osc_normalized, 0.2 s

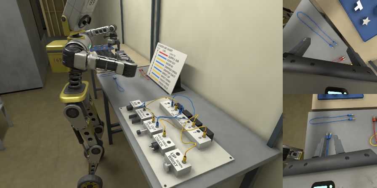R 269 203 1012, -17 73 -67, 92 36 16, 24. L 260 440 1067, 0 0 -100, 64 77 0, 110. Base. Camera 282 -1121 1491, 12 86 -49, 99 -14 0

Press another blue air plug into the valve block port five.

[-0.099, 0.198, -0.152, 0.049, 0.168, -0.028, 0.56, 0.000, 0.000, 0.000, 0.000, 0.000, 0.000, -1.00, 0.000, 0.000, 0.000]
